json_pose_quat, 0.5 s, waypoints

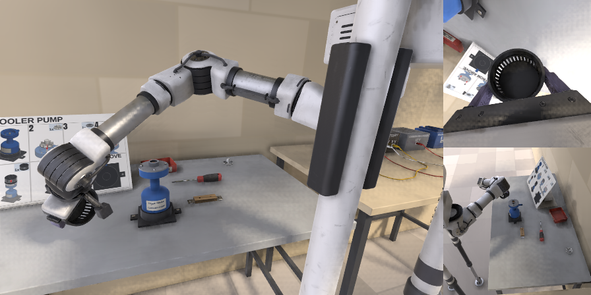R 516 544 117, 70 16 -69, -66 53 -54, 92. Base. Camera -93 407 441, 88 -36 -31, -36 -93 4
{"arm": {"position": [0.516, 0.544, 0.117], "rotation": [0.371, -0.472, 0.791, -0.122], "gripper": 0.092}, "base": [0.000, 0.000, 0.000]}

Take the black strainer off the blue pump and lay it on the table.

{"arm": {"position": [0.563, 0.564, 0.082], "rotation": [0.501, -0.125, 0.856, 0.037], "gripper": 0.087}}
